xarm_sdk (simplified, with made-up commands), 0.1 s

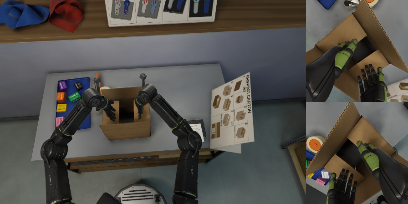R 570 -2 284, 0 87 -49, 10 -49 -87, 29, tips 55 104 74, 27 143 98, 5 153 102, -18 145 98, -40 123 85. L 568 1 292, 7 -87 -48, -6 -49 87, 30, tips 55 -104 74, 26 -143 97, 5 -154 99, -17 -145 98, -40 -123 85. Base. Camera 124 -110 1237, 44 -4 -90, -6 -100 1
right.set_servo_cartesian([570.4, -2.3, 284.0, -119.5, -4.8, 2.6])
right.set_gripper_position(257)
right.move_thumb(55.1, 103.9, 74.2)
right.move_index(26.7, 142.6, 97.7)
right.move_middle(4.7, 153.2, 101.9)
right.move_ring(-17.6, 144.8, 97.6)
right.move_little(-39.9, 122.5, 85.3)
left.set_servo_cartesian([567.5, 1.2, 291.7, 119.0, -5.0, 1.6])
left.set_gripper_position(267)
left.move_thumb(55.2, -103.7, 74.1)
left.move_index(26.3, -143.3, 97.3)
left.move_middle(5.4, -154.5, 99.5)
left.move_ring(-17.4, -144.6, 97.8)
left.move_little(-39.7, -123.0, 85.0)
base.move(0.0, 0.0, 0.0)

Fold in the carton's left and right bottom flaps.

right.set_servo_cartesian([572.9, -20.0, 325.1, -118.4, -4.8, 2.4])
right.set_gripper_position(245)
right.move_thumb(55.3, 103.9, 74.1)
right.move_index(26.7, 143.0, 97.2)
right.move_middle(4.2, 149.7, 105.9)
right.move_ring(-17.7, 144.4, 97.3)
right.move_little(-40.3, 122.7, 85.2)
left.set_servo_cartesian([568.7, 19.1, 332.2, 117.9, -5.1, 1.8])
left.set_gripper_position(237)
left.move_thumb(55.1, -103.9, 74.2)
left.move_middle(4.4, -149.3, 105.4)
left.move_ring(-17.5, -145.2, 96.6)
left.move_little(-40.4, -123.1, 84.9)
